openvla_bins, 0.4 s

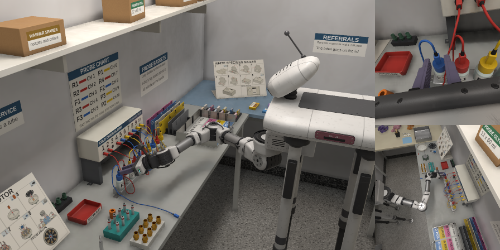R -305 217 1779, -90 31 31, 17 -42 89, 26. Base. Camera 1934, 0 -90 -43

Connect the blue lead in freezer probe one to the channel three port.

180 101 104 138 83 100 60 128 128 128
